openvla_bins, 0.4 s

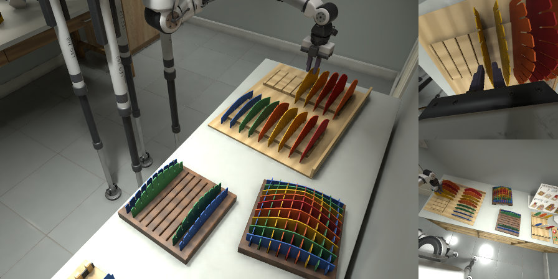R 409 -279 1295, 0 72 70, 79 43 -44, 18. Base. Camera 1631, 1 -72 -69

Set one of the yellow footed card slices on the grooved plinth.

128 129 130 128 128 128 0 128 128 128
